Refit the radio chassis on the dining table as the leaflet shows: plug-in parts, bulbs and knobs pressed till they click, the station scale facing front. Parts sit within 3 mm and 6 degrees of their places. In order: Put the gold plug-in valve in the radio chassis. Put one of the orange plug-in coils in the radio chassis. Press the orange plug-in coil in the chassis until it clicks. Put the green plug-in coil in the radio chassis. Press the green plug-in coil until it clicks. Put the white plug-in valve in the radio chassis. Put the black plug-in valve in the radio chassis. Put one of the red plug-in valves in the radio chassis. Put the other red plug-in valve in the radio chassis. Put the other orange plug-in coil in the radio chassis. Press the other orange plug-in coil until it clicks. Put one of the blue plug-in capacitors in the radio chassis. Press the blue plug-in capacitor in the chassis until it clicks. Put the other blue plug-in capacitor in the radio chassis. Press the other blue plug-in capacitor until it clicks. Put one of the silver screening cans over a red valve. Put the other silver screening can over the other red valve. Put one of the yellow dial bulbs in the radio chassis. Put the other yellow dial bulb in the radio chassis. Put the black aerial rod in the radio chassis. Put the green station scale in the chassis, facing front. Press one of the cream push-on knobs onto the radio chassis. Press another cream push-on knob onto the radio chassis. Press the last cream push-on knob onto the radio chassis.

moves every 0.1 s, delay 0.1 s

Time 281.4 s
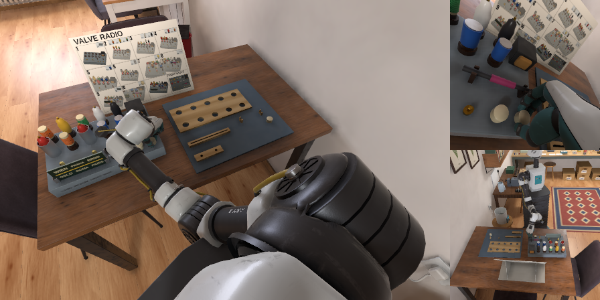C554 R437656374503600502485498599016t516530624i524562625m505560625r490543556l478542551e492622288 E451553

hold
R500496499t500515495i499493498m501493497
R501494499t500499500i500499500m500499500
R502482499t500498500i500502500m500502500
R505470501t500496500i500504500m499504500
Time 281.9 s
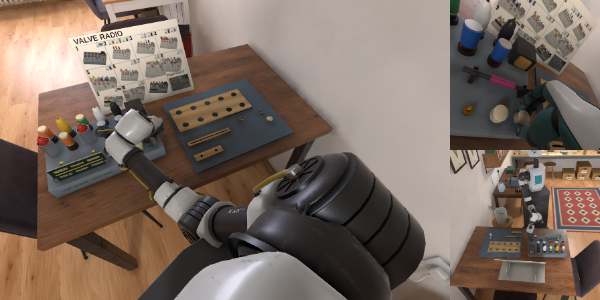C554 R438655373503600502485498599019t516528624i524563625m505562626r490543556l478542551e492622288 E451553

R513472504500502500500t500494500i499507500m500508500r500499502l500499501
R525484507500504500500t500495500i500506500m501507500r500497504l500500503
R539496512499507500500t499498500r500499503l500499504
R549501517499509500500r500497504l501497504
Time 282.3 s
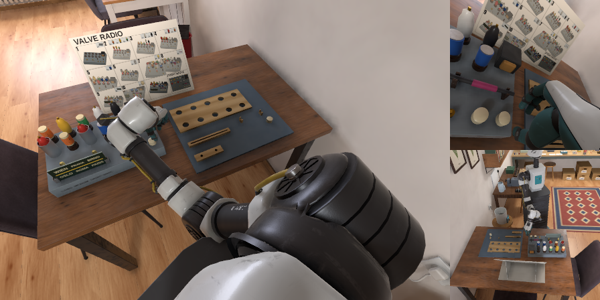C554 R444646376502600503489498599032t516523624i524570625m505569625r490541559l478541553e494622291 E451553

R555504519500510500500r500498504l501498505
R557504519500510500500
R557504519500510500500r500500502
R556504519500510500500r500500502l500500501
